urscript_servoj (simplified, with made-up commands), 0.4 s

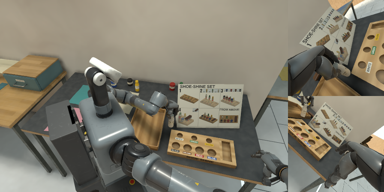R joints 67 83 -90 61 -19 63 87, 614 -415 176, 9 15 -98, 51 84 17, 96, tips 17 -13 122, 29 106 123, 6 107 125, -18 107 121. L joints 34 35 -51 136 14 -116 81, 451 66 160, 0 0 -100, -97 -23 0, 18, tips 17 -30 124, 25 -65 124, 6 -64 124, -14 -43 56. Torso joints 635. Base. Camera -25 -545 994, 33 68 -66, 89 -46 -3
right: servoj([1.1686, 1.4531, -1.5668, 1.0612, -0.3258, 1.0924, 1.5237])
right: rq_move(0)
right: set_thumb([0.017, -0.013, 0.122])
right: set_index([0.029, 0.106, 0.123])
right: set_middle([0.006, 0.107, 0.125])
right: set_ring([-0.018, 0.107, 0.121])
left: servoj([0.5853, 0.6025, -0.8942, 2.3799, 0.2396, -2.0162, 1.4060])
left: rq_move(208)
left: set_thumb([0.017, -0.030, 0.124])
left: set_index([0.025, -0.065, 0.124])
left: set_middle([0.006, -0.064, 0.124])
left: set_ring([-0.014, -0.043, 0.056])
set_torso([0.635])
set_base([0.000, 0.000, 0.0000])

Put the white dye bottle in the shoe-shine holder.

right: servoj([1.1662, 1.4530, -1.5664, 1.0633, -0.3245, 1.0901, 1.5221])
left: servoj([0.7536, 0.5023, -1.0271, 2.2243, 0.2957, -1.9989, 1.5413])
left: rq_move(247)
left: set_thumb([0.018, -0.042, 0.120])
left: set_index([0.024, -0.058, 0.123])
left: set_middle([0.006, -0.058, 0.122])
left: set_ring([-0.013, -0.042, 0.056])
set_torso([0.637])
set_base([0.000, 0.000, 0.0001])
